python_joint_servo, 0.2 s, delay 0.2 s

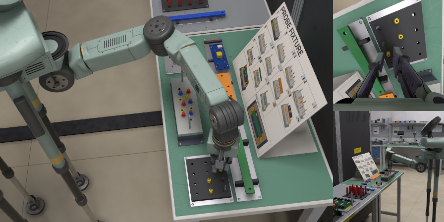R joints 16 106 91 79 74 92 36, 548 -493 866, 0 0 -100, -75 66 0, 20. Torso joints 572. Camera 201 -952 1918, 23 55 -81, 89 -45 -6
arm.servo_j([0.288, 1.849, 1.587, 1.374, 1.294, 1.608, 0.625])
arm.gripper.move(0.020)
torso.move(0.572)

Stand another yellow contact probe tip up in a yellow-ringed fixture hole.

arm.servo_j([0.285, 1.825, 1.605, 1.388, 1.313, 1.582, 0.620])
